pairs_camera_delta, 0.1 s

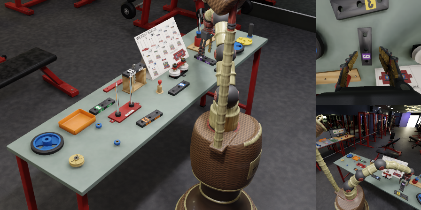R 330 -365 2977, -3 77 64, -70 44 -56, 73. Base. Camera 1463, 1 -82 -57

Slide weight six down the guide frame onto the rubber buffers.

position x=+10 y=+3 z=+16 rotation rx=-5.7 ry=+0.5 rz=-0.9 | base forward=+0 left=+0 turn_left=+0.0
